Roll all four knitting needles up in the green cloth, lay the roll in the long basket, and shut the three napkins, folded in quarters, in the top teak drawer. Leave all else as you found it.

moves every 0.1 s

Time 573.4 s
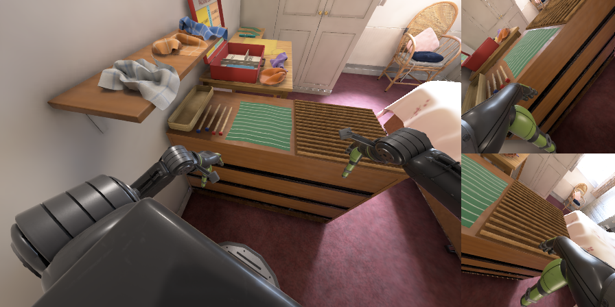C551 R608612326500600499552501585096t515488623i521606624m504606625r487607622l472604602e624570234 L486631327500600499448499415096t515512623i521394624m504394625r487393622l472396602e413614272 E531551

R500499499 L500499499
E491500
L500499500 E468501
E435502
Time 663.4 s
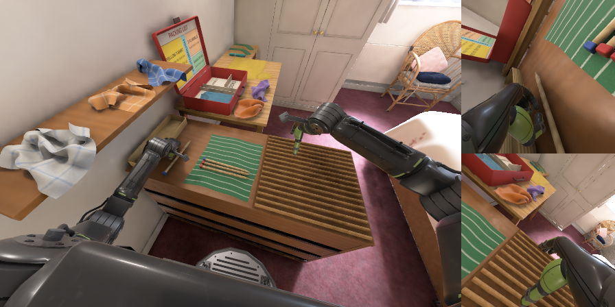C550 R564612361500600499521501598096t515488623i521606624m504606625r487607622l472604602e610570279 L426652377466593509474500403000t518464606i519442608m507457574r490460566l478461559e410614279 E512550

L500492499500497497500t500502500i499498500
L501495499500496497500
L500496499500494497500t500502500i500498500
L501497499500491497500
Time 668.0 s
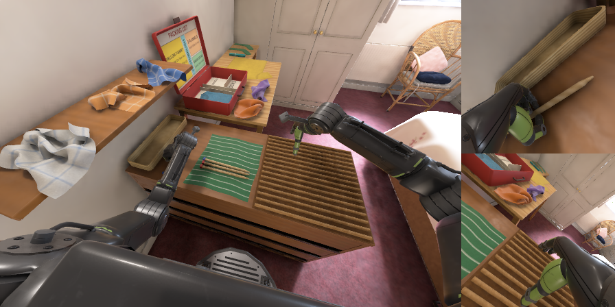C550 R564612361500600499521501598096t515488623i521606624m504606625r487607622l472604602e610570279 L431657374494600502593506464003t517467606i518442608m507457574r490460566l478461559e439619289 E512550

Lt500498500i500506500
Lt500501499i500502498r500500499
Lt501498498i501503497m500500498r500500497l501500498
Lm500500497
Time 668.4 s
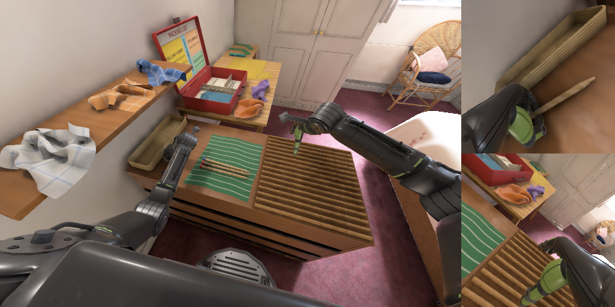C550 R564612361500600499521501598096t515488623i521606624m504606625r487607622l472604602e610570279 L431657374494600502593506464001t518467606i519444607m507457572r490460564l479461558e439619289 E512550

Lt500496499i500503499m500500497r500500497l501500497
Li500504499m500500497r500500497
Lm500500497r500500497l501500498
Lm500500497r500500497l500499498
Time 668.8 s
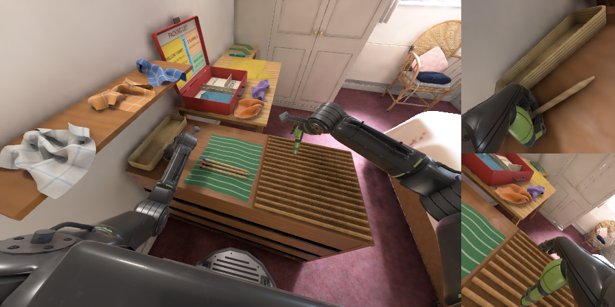C550 R564612361500600499521501598096t515488623i521606624m504606625r487607622l472604602e610570279 L431657374494600502593506464001t518466606i518443608m507457569r490460562l479461556e439619289 E512550

hold
Lm500500497r500499498l500499498
hold
hold
Lm500499499r500499499l500499499
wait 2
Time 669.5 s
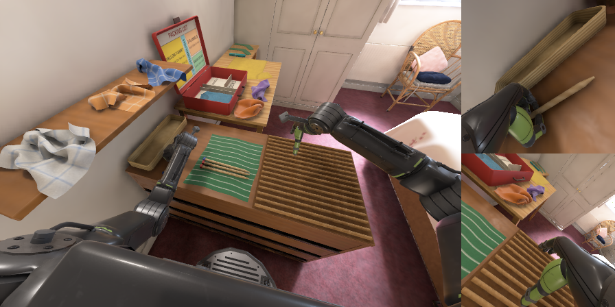C550 R564612361500600499521501598096t515488623i521606624m504606625r487607622l472604602e610570279 L431657374494600502593506464001t517466606i518443608m507456564r490458558l478459552e439619289 E512550

Lr500499499
hold
L499500499
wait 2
L500497499
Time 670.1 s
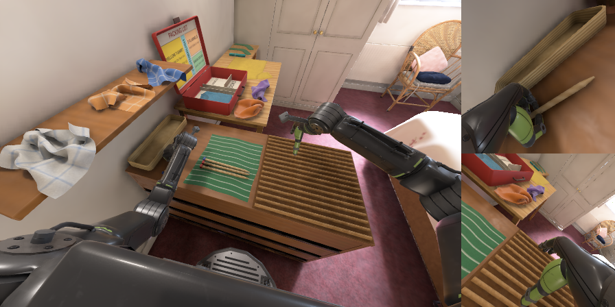C550 R564612361500600499521501598096t515488623i521606624m504606625r487607622l472604602e610570279 L431657374494600502593506464001t517466606i518443608m507456564r490458557l478459552e439619289 E512550

L500494499
L500491500
L500490499
L501489499
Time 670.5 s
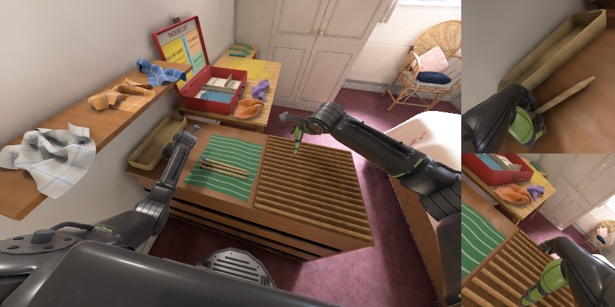C550 R564612361500600499521501598096t515488623i521606624m504606625r487607622l472604602e610570279 L431655374494600502593506464001t517466606i518443608m507456564r490458557l478459552e439619289 E512550

L502489499
L502490499
L502492499
L503493499500501500500
